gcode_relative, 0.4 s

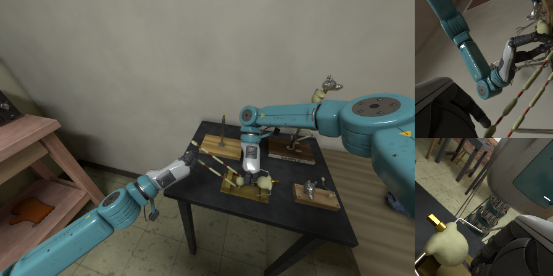R 459 -191 912, -4 -4 -100, -94 34 3, 0, tips 15 45 124, 21 53 126, 4 52 125. L 495 13 1021, 90 -35 -24, 17 81 -56, 9, tips 15 -30 124, 15 -64 125, 6 -44 74. Base. Head -6 40. Camera 150 -9 1379, 76 -8 -64, -10 -99 0

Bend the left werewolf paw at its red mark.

T2 G91 G1 X4.6 Y-0.9 Z-0.7 A8.9 B-3.2 C-2.7 S4.4
T2 M100 (thumb) -0.1 -4.2 0.0
T2 M100 (index) 0.0 3.4 0.0
